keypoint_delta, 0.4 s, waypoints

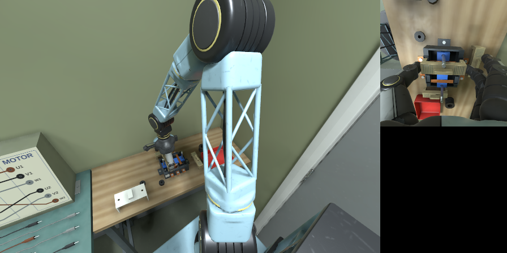R -123 709 540, -1 100 0, -43 -1 91, 98, tips 0 -62 176, 30 95 176, 0 59 178, -30 95 176. Camera 1648, 0 66 75, 100 0 0

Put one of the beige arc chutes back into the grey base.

R499509499494500512507501486t500545492i500499500m500435480r500500500
